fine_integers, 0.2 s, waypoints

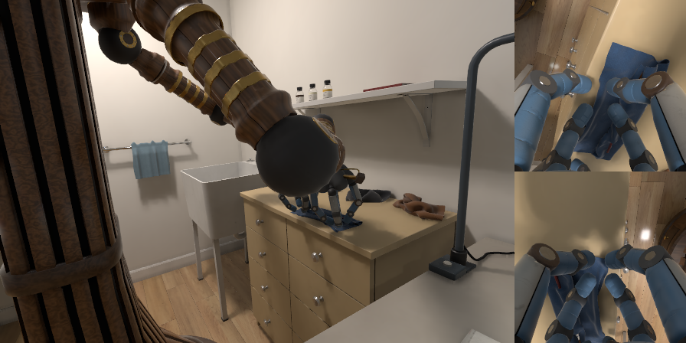R 573 -244 191, 17 -6 -98, -68 71 -16, 25, tips 0 -23 178, 21 0 178, 0 22 177, -21 0 178. L 570 -72 194, 13 0 -99, 37 93 5, 32, tips 0 24 179, 28 0 179, 0 -27 179, -27 0 179. Base. Camera 0 -781 494, 48 86 -18, 86 -50 -7
57282,-24414,19105,-11309,27738,-1802,2517,0,-2262,17813,2127,33,17770,-1,2216,17745,-2144,21,17768,57029,-7181,19370,5722,29544,405,3163,0,2381,17878,2790,-10,17874,23,-2742,17896,-2750,10,17897,0,0,0

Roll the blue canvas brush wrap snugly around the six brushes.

58025,-24016,19118,-11198,27511,-1885,2732,0,-2326,17848,2344,32,17850,-1,2403,17859,-2330,20,17846,57494,-6825,19328,6557,29000,716,2684,0,2292,17852,2471,-10,17874,23,-2444,17894,-2450,9,17894,3,-1,0
